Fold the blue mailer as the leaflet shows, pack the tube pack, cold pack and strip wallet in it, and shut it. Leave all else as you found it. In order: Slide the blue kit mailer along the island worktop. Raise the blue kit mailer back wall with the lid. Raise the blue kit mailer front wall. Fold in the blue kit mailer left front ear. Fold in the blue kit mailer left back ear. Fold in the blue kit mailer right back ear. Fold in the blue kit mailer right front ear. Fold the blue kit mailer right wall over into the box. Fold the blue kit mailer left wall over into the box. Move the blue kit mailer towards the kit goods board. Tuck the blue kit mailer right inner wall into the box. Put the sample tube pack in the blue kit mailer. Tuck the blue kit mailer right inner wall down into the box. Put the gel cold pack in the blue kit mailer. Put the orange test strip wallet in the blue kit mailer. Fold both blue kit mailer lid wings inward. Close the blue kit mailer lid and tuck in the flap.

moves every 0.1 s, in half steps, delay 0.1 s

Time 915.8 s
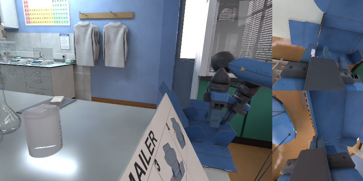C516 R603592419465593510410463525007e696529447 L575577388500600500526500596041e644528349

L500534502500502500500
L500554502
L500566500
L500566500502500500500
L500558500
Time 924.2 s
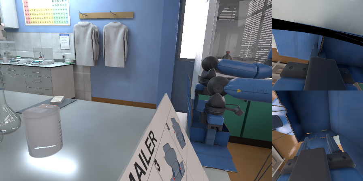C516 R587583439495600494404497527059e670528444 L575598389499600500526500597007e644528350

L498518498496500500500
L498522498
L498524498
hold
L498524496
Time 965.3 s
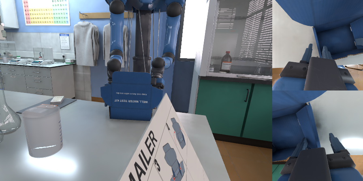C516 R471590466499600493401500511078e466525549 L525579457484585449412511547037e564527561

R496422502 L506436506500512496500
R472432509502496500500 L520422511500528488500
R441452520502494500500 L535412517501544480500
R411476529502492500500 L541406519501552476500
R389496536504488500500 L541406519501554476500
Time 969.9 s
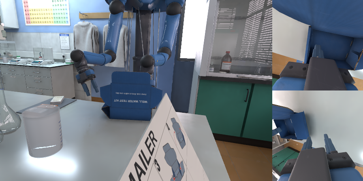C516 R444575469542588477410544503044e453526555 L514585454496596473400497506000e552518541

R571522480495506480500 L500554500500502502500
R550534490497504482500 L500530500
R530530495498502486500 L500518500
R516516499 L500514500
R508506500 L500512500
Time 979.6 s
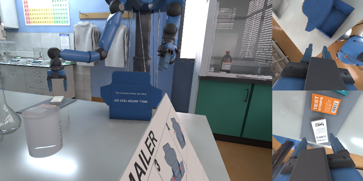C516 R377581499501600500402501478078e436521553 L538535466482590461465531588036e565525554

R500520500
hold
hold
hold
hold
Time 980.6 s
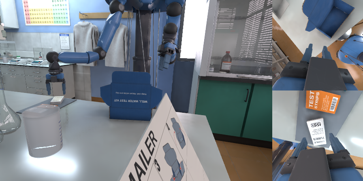C516 R376586500500600501402500478078e435521552 L538535466482590461465531588036e565525554

hold
hold
R500514500500498500500
R502528500498498500500
R502538500
R500542500
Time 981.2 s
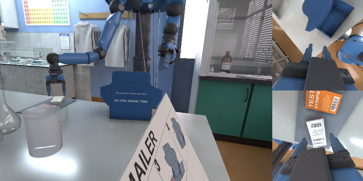C516 R376590500500600500403500477078e435521552 L538535466482590461465531588036e565525554

R500536500
R500528500
R500516500
hold
hold
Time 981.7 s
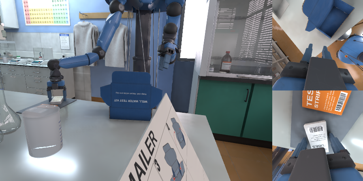C516 R376597500500600500403500477078e434520551 L538535466482590461465531588036e565525554

R500498500500500498473
hold
R500500500500500500500
hold
hold
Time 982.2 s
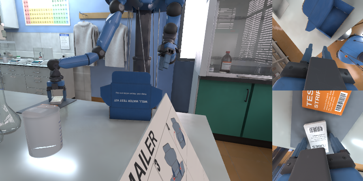C516 R376597500500600500403500477069e434520551 L538535466482590461465531588036e565525554

hold
hold
hold
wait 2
R500484500500500500504
R500466500
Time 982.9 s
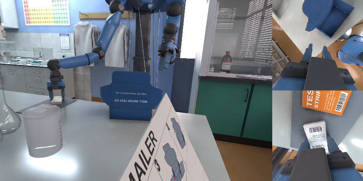C516 R376596500500600500403500477058e434520552 L538535466482590461465531588036e565525554

R508450498500498500500
R522442491500492500500
R553456478500482500500
R583474463500474500500
R599484457502470500500
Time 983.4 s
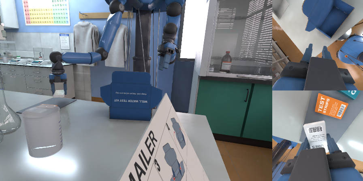C516 R384585496500600500405500468058e439522553 L538535466482590461465531588036e565525554

R602484454500468498500
R604486454500468498500
R605488456500468498500
R604488454500466498500
R604486454500466498500
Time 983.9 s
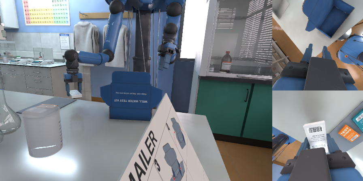C516 R412581483500600500419500441058e450525553 L538535466482590461465531588036e565525554

R604486454500468500500
R604486454498468500500
R604486454500468498500
R602486454500468498500
R605490460500466498500
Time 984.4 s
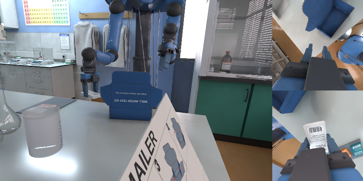C516 R441577470500600500441500419058e457524549 L538535466482590461465531588036e565525554

R609494468500464498500
R611496476498464500500
R611500482500462500500
R612502486500462498500
R612502486500464498500
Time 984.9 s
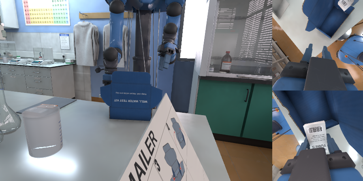C516 R471576462499600500473500404058e466522542 L538535466482590461465531588036e565525554

R608508484500470498500
R596512485500476498500
R570514490
R542512493
R518506495498500500500
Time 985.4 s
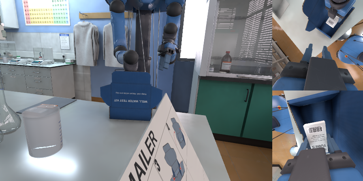C516 R495579458500600501494501400058e475518536 L538535466482590461465531588036e565525554

hold
hold
hold
R500512500
R500528500
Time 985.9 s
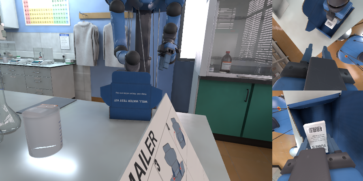C516 R497580458500600500494500400058e476518535 L538535466482590461465531588036e565525554

R500546500
R500558500
R500556502
R500546502500502498500
R500532500
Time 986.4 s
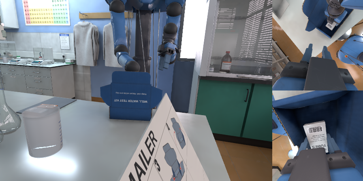C516 R497595458500600501493501400058e477516532 L538535466482590461465531588036e565525554

R500518500500500500514
R500508500
hold
hold
hold
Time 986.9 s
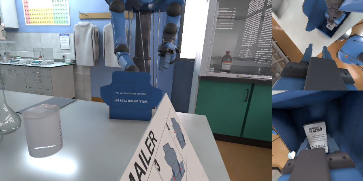C516 R497598458500600501493501400072e477515531 L538535466482590461465531588036e565525554

hold
hold
hold
hold
hold
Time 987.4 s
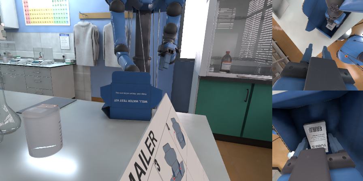C516 R497598458500600501493501400072e477515531 L538535466482590461465531588036e565525554

hold
R500500500500500500479 L500510496504492504540
L500522490506482508540
L501536484512468514540
L501548478517456519537
L501554474517452521500
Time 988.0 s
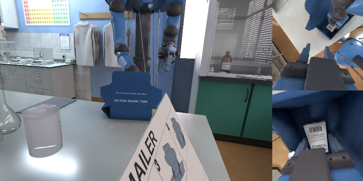C516 R497598458500600501493501400064e477515531 L538540464482591463452524584057e565525553

L503554476519452521500
L503554476519450521500
L501554476517450521500
R502496500500500500504 L501554476517452521500
R506494500 L501552474519452521500
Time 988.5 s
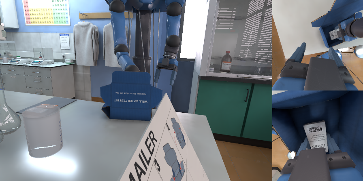C516 R497598458500600501493501400058e477515531 L538557456478593471414495550080e566523548

R512496502 L501554474519450521500
R516498499 L499560478517452519500
R516500499 L489570482513464516500
R512502500 L480576489508476512500
R506502500 L480560497
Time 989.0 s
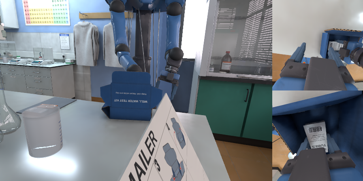C516 R500597458500600501493501400058e478515531 L538573450473593476404475512080e566521543

R502500500498500500514 L484538503
L492516502
R500500502500500500500
L500500500500500500500
hold
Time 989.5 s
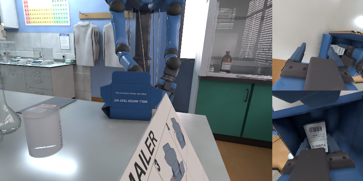C516 R501598458500600500493500400072e479515530 L534582450472593476404472507080e565521542

hold
R498496500
R498484500 L500498502
R500466502
R500438502
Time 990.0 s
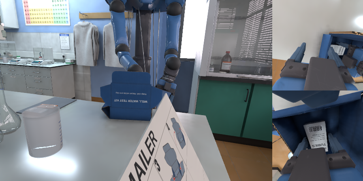C516 R500595457500600500493500400072e478516532 L534582450472593476404472507080e565521542

R498414502500502500474
R484406503500510496500
R464414505500520492500
R436446510496534486500 L498500500
R412478515495546482500 L498502500
